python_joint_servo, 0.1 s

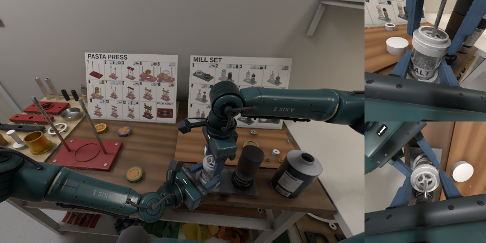R joints 82 52 -84 125 -94 92 167, 363 -181 106, 0 0 -100, 100 -7 0, 55. L joints 76 10 -123 105 -47 -39 -56, 363 -181 55, 34 -92 -18, -94 -35 0, 51. Torso joints 335. Base. Camera 111 -22 493, 74 -20 -64, -26 -97 0
right.servo_j([1.434, 0.908, -1.474, 2.184, -1.647, 1.611, 2.909])
right.gripper.move(0.055)
left.servo_j([1.324, 0.167, -2.149, 1.830, -0.815, -0.678, -0.974])
left.gripper.move(0.051)
torso.move(0.335)
base.move(0.000, 0.000, 0.000)

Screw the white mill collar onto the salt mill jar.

right.servo_j([1.431, 0.908, -1.476, 2.184, -1.652, 1.608, 2.909])
right.gripper.move(0.065)
left.servo_j([1.325, 0.166, -2.149, 1.831, -0.811, -0.679, -0.975])
left.gripper.move(0.042)
